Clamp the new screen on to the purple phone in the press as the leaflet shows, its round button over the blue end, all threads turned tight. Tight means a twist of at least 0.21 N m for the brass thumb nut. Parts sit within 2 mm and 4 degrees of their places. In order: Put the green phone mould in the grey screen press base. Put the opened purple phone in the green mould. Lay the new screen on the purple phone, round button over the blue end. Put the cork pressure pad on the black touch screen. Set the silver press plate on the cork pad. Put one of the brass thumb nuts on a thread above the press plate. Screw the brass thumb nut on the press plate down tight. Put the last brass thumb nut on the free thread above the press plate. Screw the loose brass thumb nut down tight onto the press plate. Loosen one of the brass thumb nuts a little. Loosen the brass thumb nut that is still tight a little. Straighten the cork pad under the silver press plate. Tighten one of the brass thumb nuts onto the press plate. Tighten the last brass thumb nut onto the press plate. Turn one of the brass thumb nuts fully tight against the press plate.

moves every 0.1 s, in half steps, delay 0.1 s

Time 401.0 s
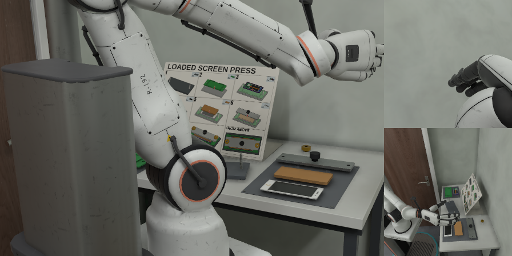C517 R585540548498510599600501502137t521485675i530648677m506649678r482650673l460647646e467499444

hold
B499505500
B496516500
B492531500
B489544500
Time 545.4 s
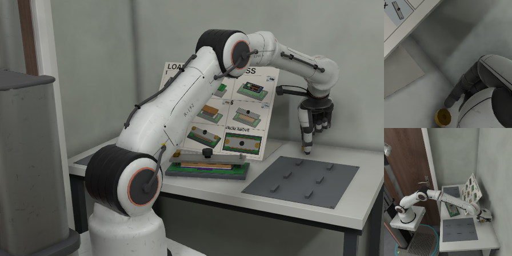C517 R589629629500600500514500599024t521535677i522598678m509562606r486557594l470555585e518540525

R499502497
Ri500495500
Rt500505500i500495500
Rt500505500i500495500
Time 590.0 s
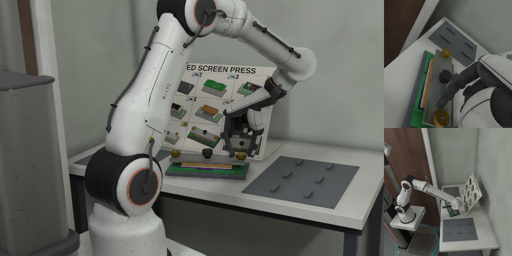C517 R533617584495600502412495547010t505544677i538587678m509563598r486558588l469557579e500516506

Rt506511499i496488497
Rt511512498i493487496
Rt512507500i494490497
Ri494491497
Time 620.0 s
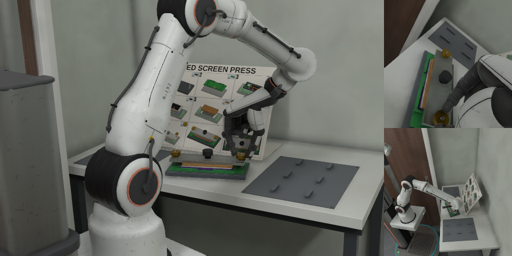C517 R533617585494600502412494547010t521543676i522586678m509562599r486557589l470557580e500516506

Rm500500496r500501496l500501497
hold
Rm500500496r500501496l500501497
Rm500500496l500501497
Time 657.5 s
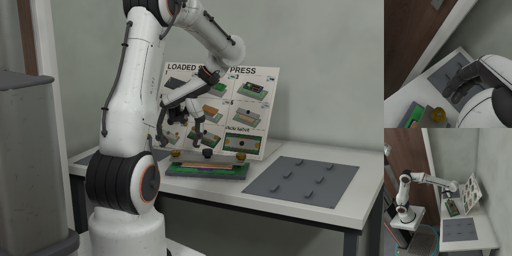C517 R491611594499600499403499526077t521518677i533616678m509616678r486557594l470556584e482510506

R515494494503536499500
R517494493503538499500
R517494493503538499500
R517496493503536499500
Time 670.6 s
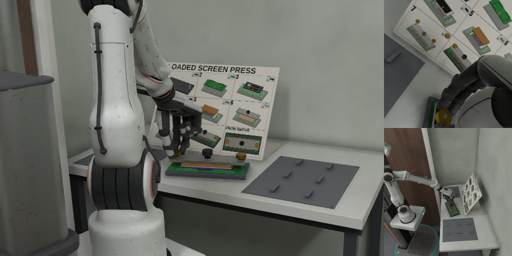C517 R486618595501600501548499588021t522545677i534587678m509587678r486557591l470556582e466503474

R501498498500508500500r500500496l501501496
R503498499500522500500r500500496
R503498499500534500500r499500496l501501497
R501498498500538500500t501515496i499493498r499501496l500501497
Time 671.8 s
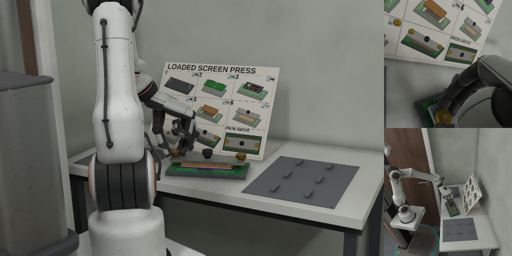C517 R487618596501600501594498535021t522545677i533587678m509587678r485560580l469560572e465504489

R503500499500536500500
R503500499498534499500
R503500499498536499500
R503500499497536501500
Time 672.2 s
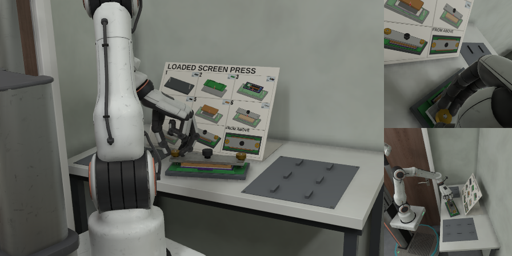C517 R487618596502600501599498511021t522545677i533586678m509587678r485560580l469560572e464505495

R503502499499536502500
R503502499499536502500
R503500499497536501500
R503502499497536501500
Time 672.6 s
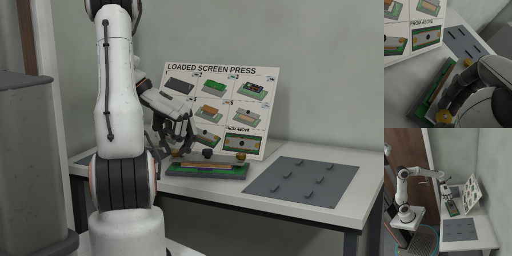C517 R487618596502600501599499483021t522545677i533586678m509587678r485560580l469560572e463508503

R501502498500536500500
R501502498500536500500
R503502499497536501500
R503500499497536503500
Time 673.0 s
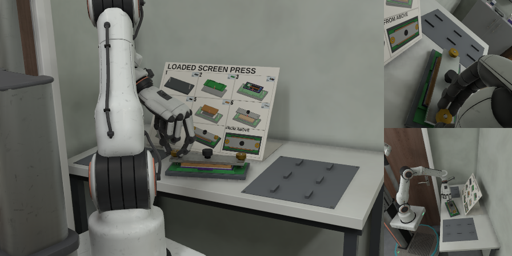C517 R487618596502600500588498453021t521545677i533586677m509587678r485560580l469560572e463512513

R501502498499528502500
hold
Rt501510497i500496499m500495498
Rt501500500i500499500m500499500
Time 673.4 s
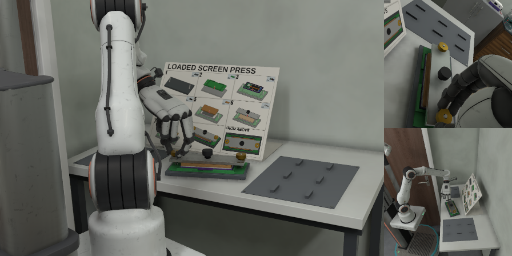C517 R487618596502600500582498442024t521543677i534588678m509588678r485560580l469560572e463513517

Rt500499500i500501500m500501500
Rt500499500i499502500m500502500
Rt500498500i500502500m500502500
R501500498t500498500i500503500m500503500
Rt500492500i500510500m500510500r500500504l501498504
Ri500512500m500512500r500498505l500498504
Ri500512500m500511500r501496506l501497508
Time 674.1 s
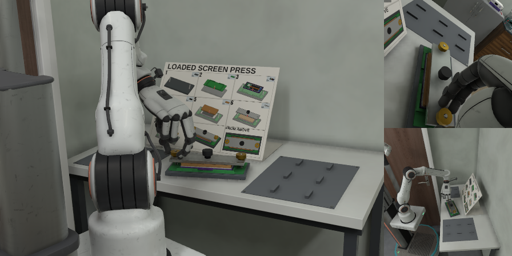C517 R487618596502600500582499442040t521536677i533597678m509597678r486559583l469558575e463513517

Ri500508500m500507500r500498508l500499505
Rl500500504
Ri501501500m500501500r500501505l501500502
Rm500499500r500500503l501500502
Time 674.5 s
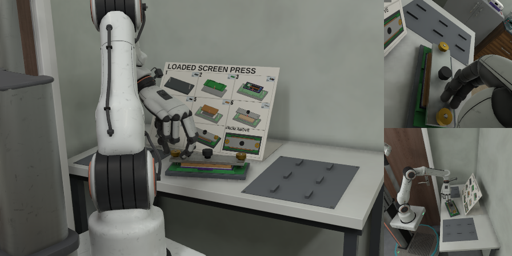C517 R487618596502600500582499442048t521535677i533604678m509603678r486557591l469557581e463513517

Ri501498501m500498500r500500503l501500502
Ri500497501m500497500l500500502
Ri500497501m500497501l500499502
R501488498t500503500i499499500m500499500r500500499l501499501
R503468497t500499500i499496499m500499500r500500499l501499501
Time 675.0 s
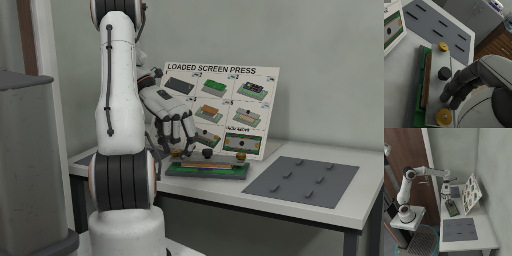C517 R487618596502600500582498442045t521535677i534602679m509600678r486557594l469556584e463513516

R515452494500496500500i500498499r499500500
R528446491500490500500r500500501
R535454489500480500500
R537468489500470500500
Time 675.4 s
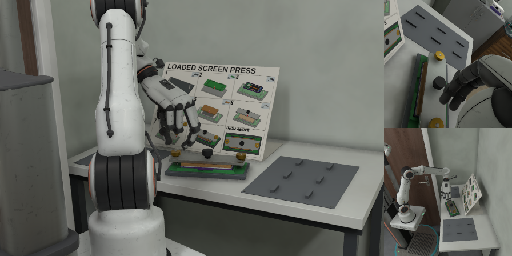C517 R491608595501600500585499447045t521534677i534599678m509599678r486557594l470555585e465510509

R537478489500466500500
R540484488500464500500
R541488486501464498500
R541490486503464499500
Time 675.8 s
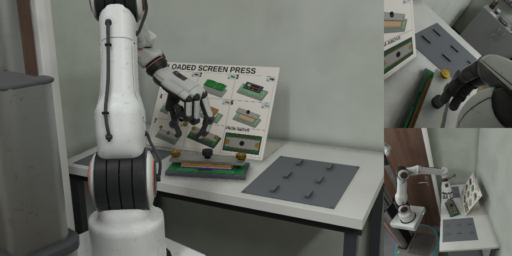C517 R499604593500600499595499468045t521534677i534599678m509599678r486557594l470555585e466507501

R541492486503464499500
R542494487501464498500
R542496487501464498500
R542498487503464499500
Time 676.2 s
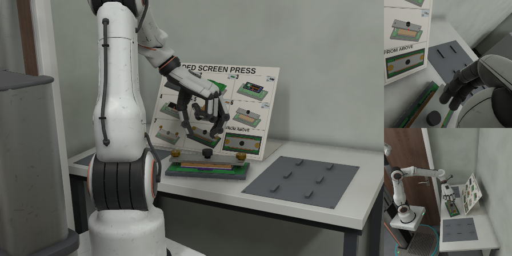C517 R508603591501600500600499496045t521534677i534599678m509599678r486557594l470555585e467504490

R542498487503464499500
R544500487503464499500
R542502487503464499500
R542504487503464499500
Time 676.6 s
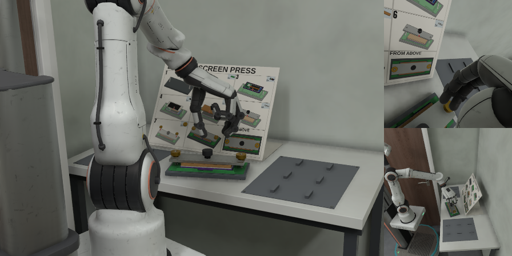C517 R518603588500600500596500528045t521534677i534599678m509599678r486557594l470555585e467503479

R542506487503464499500
R542510489503464497500
R542518489503468497500
R541528486503474499500
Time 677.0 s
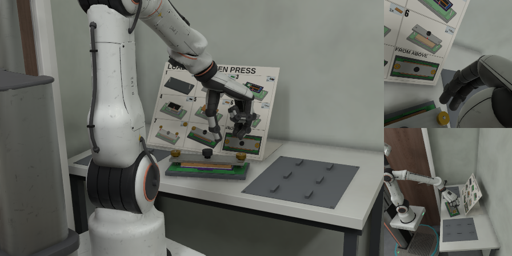C517 R526605586500600500586500551045t521534677i534599678m509599678r486557594l470555585e467503475

R533536490503482499500
R519536494
R509526497
R503512497500502500500
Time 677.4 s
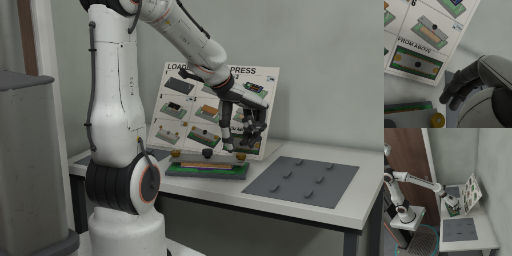C517 R533613584501600501578499563045t521534677i534599678m509599678r486557594l470555585e468503477

hold
hold
R500506500t500501500i500499500m500499500
R500514500t501504499r500500499l500500499
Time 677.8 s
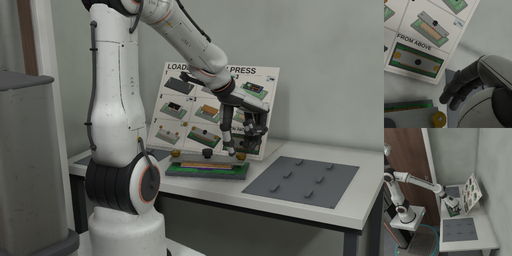C517 R533614584501600500578499562045t521534677i534599678m509599678r486557594l470555585e468503478

R501516498t500501500l501500500
R501512498l501500500
R500508500
R498506499
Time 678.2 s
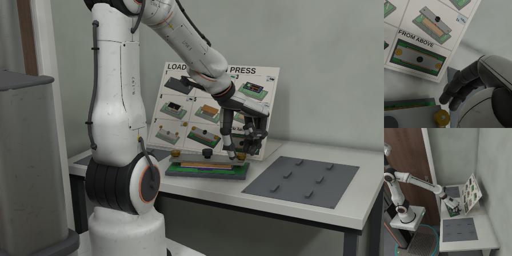C517 R533617584501600500578499562043t521535677i534598678m509598678r486557593l470555585e469503479

R499504497
hold
hold
Rt500503500i500498500m500497500
Rt500505500i500496500m500495500
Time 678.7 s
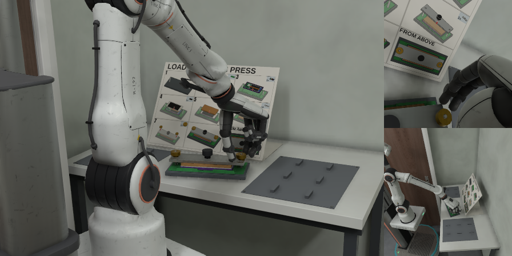C517 R533618584501600500578499562043t521535677i534598678m509598678r486557593l470555585e469503480

Rt500505500m500495500
Rt500504500i500496500m500495500
Rt500504500i500496500m500495500
Rt500504500i500496500m500495500
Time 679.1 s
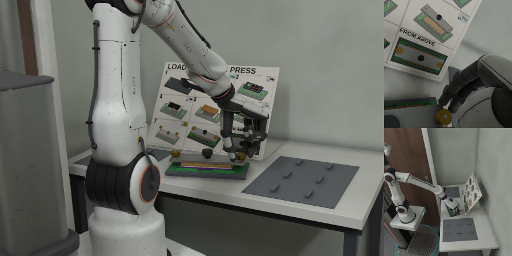C517 R533618584501600500578499562031t521541677i534593678m509592678r486557593l470555585e469503480

Rt500504500i500496500m500495500
Rt500504500i500496500m500499500
Rt500501500i500496500
Rt500499500i500496501m500501500
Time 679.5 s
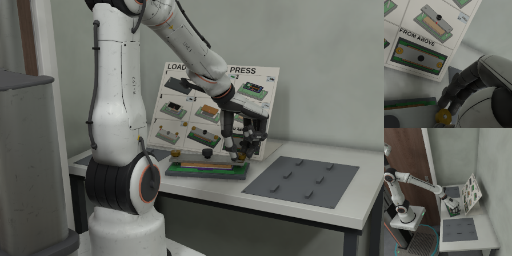C517 R533618584501600500578499562024t521544677i534589678m509589678r486557593l470555585e469503480

Ri500496501
Rt500505499i499499499m500497499
Rt501513497i499496498m500494498r500501497l500501497
Rr500500496l501500496
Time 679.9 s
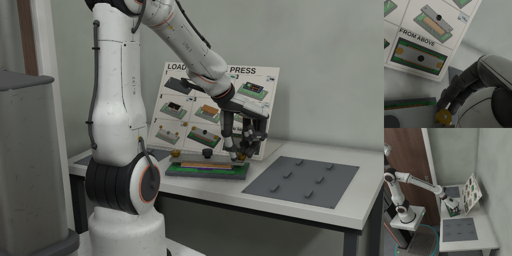C517 R533618584501600500578499562023t521544677i534586679m509589678r486557593l470555585e469503480

R501498498500502500500t501513496i499495498m500494497r500500496l501500496
R501498498500514500500t501513496i499494498m500493497r500500496l501501496
R500498500500528500500r500500496l501501496
R502498501500536500500t501513496r500501496l500501497
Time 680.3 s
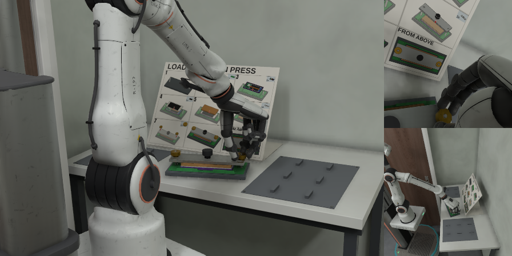C517 R533618584501600500583499556020t521547676i534586678m509588678r486557588l470556579e469503481

R503498499501538498500t501515496i498493498m499492497r500501496l500500497
R501498498501536498500t502518495i498492498m499491497r499501496l500501497
R503498499500536500500t502519494i498492497r499501496l500501497
R503498499500536500500
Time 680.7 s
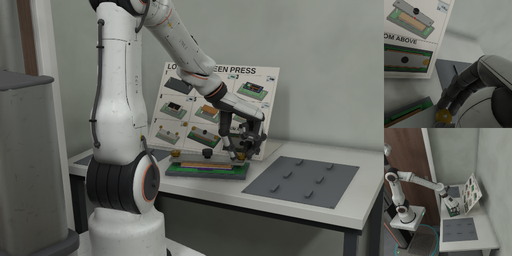C517 R533618584502600501594498534020t521546676i534586678m509587677r486558583l470557575e470503484

R503498499498534499500r500502498l500501498
R501498498497536501500
R503498499499536502500
R503498499500536500500r499502499l500501499
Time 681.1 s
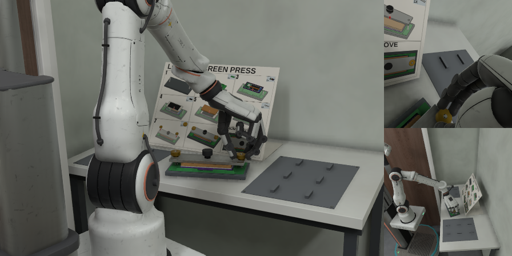C517 R533618585501600501600498504019t521546676i534586677m508587678r486560580l469559573e472505492

R501498498498536499500
R501498498497534501500
R503498499499534502500
R503498499500536500500
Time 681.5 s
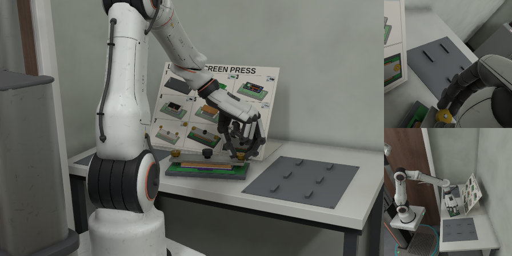C517 R533618585502600500598498479019t521546676i534586677m508587678r485561580l469560572e473506499

R501498498500536500500
R501498498499534502500
R501498496499536502500
R501498496499536502500
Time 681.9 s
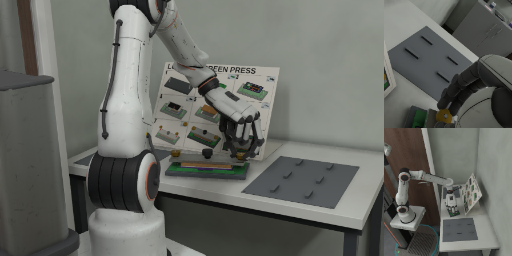C517 R533618585502600500589498454019t521547676i534586677m508587678r485561580l468560572e475509506

R501498498499536502500
R501498498499536502500
R501498498500534500500
R499498497500520500500
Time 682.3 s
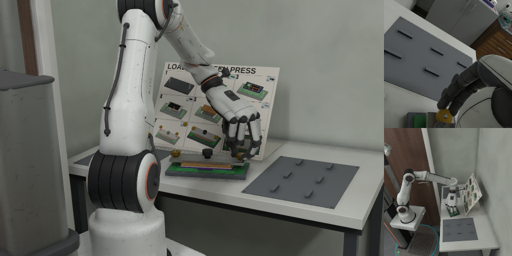C517 R533618585501600500570499429019t521547676i534586677m508587678r485561580l468560572e479514515

Rt502514496i499494498m500493497
Rt501505499i500498499m500498499
Rt500499500i500501500m500501500
Rt500498500m500501500
R501498496t500498500i499501500m500501500
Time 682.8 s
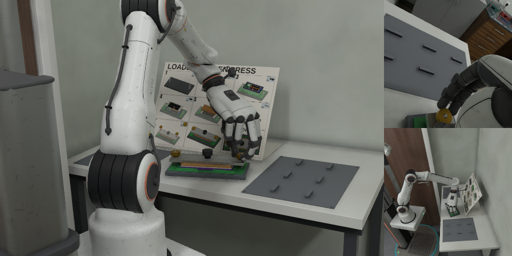C517 R533618585501600499566499425022t521545676i534588678m508589678r485561580l468560572e479514516

Rt500498500i500502500m500502500
Rt500494500i500506500m500506500r500499502l500499502
Rt500491500i500511500m500509500r500500505
Ri500508500r500499506l501497507
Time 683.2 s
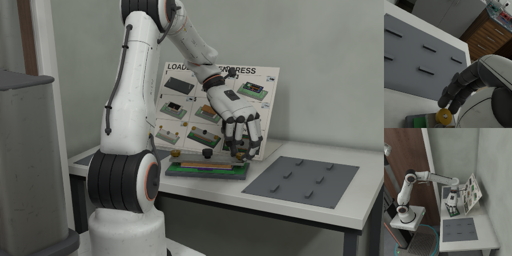C517 R533618585501600499566499425035t521539676i534594678m508595678r485560582l468559574e479514516

Rr501495506l502496506
R499498497500494500500r500496506l501498507
R501498498500466500500r500499506l500501504
R501496496500436500500r500501505l500501504
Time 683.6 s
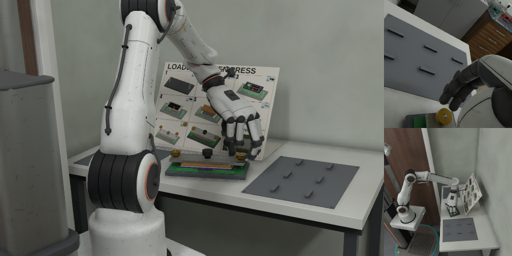C517 R534618585501600499574499433043t521535676i534598678m508599678r486557590l469556582e478513513

R499496496500422500500r500500503
R499496497500420500500r500500502
R499496497501420498500l501499501
R499494496503420499500
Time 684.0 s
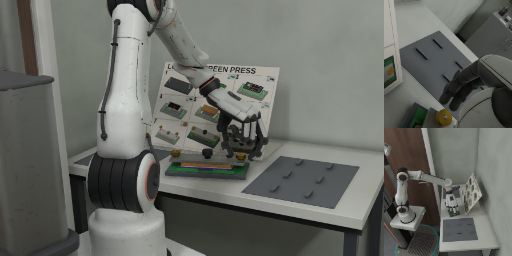C517 R534618585501600498599499486043t521535676i534598678m508599678r486557594l469556584e473506498

R499494496502420501500
R501496496502422501500
R501496498503432499500
R501496498503438499500
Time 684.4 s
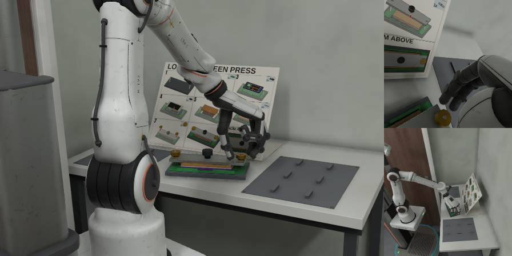C517 R533618585501600498593500537043t521535676i534598678m508599678r486557594l470555585e471504486

R501496498504450499500
R501498496506474500500
R497500495
hold
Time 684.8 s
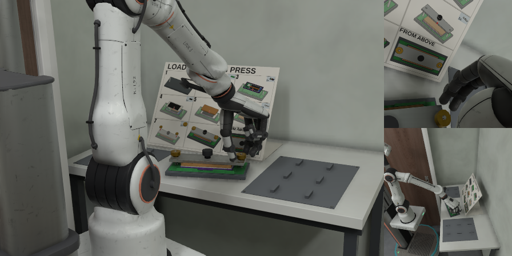C517 R533618584501600500578499563043t521535676i534598678m508599678r486557594l470555585e469503480

hold
hold
Rt500503500i500498500m501496500
Rt500504500i500496500m501495500
Rm500495500
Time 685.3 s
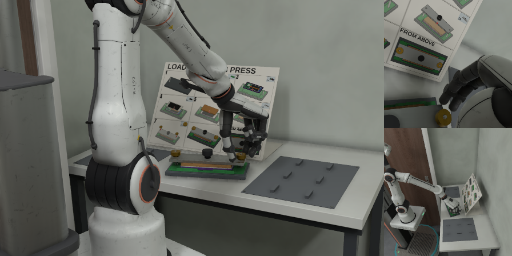C517 R533618584501600500578499563040t521536676i534597678m509597678r486557594l470555585e469503480

Rt500503500i500496500m500495500
Rt500503500i500496500m500495500
Rt500503500m500495500
Rt500503500i500496500m500495500
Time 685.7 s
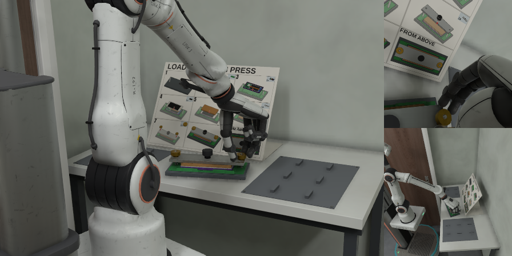C517 R533618584501600500578499563029t521541676i534591678m509589678r486557594l470555585e469503480

Rt500503500i500496500m500495500
Rt500504500i500496500m500500499
Ri500496500
Rt500499500i500496500
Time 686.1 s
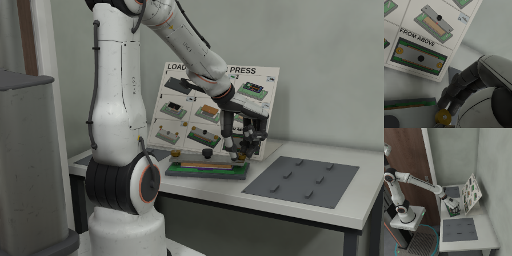C517 R533618584501600500578499563023t521544677i534587678m509588678r486557594l470555585e469503480

Rt500501500i499500500m500498500
Rt501509498i499497499m500494499r500500497l500500498
Rt501515496i499495498m499493498r500500496l501500496
R501498498500504500500t501513496r500500496l501501496
R501498498500518500500t501513496i499494498m500493497r500500496l501501496
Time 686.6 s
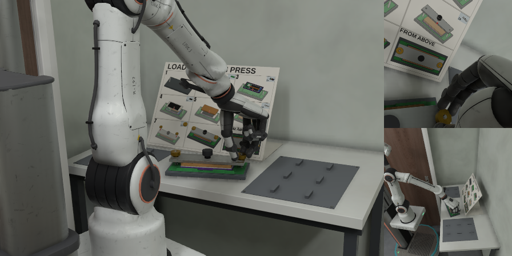C517 R533618584501600500578499562020t521545676i534586678m509587678r486557591l470556582e469503480

R501498498500532500500t501513497i499493498r500500496l501501496
R501498498500536500500t502514496m500492497r500501496
R501498498500534500500t502516496i498492498m499491497r500501496l500501497
R501498498500534500500t502518494i498491497m499490496r500501496l500501497
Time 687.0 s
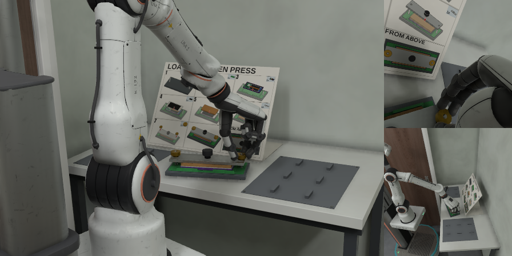C517 R533618584501600501590499543020t521546676i534586678m509586678r486557586l470557577e470503483

R501498498500536500500t502518495r500501496l500501497
R501498498500536500500r499501497l500501497
R501498498498536499500r499502498
R500500500497534501500
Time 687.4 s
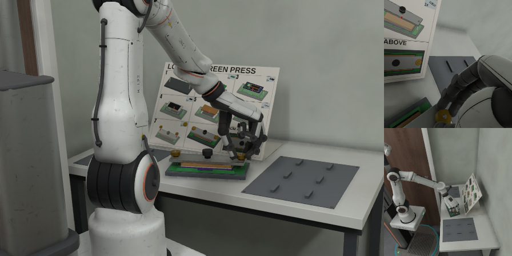C517 R533618584502600501598498520019t521546676i534585678m508586677r486558581l470558574e471504487

R501500498499534502500r500502499l500501499
R501498498500534500500
R501498498498534499500
R501498498497534501500
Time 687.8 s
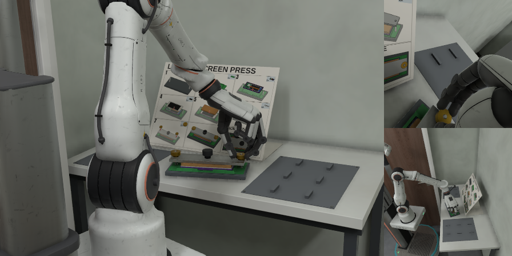C517 R533618585502600501600498493019t521546676i534585677m508586677r486560580l469559572e472505494

R501500498499534502500
R501500498500534500500
R501498498500534500500
R501498498499536502500
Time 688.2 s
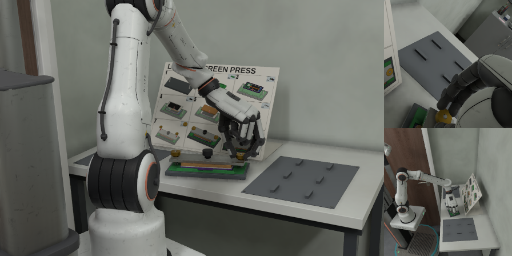C517 R533618585502600500594498467019t521546676i534585677m508586677r486560580l469560572e474507502

R501498498499534502500
R501498498497534501500
R501498498498534499500
R499498497500536500500
